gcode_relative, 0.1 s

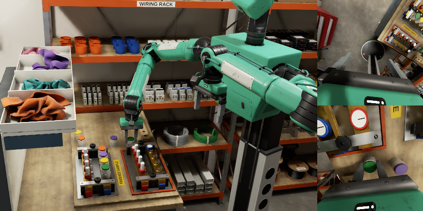R 385 -408 58, 1 0 -100, 94 -35 1, 36. L 400 140 465, 0 0 -100, 0 -100 0, 110. Base. Camera 1224 999 1039, -52 -74 -43, -83 55 6

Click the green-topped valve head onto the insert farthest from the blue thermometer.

T1 G91 G1 X0.3 Y-0.4 Z10.0 A0.0 B0.0 C0.0 S25.7
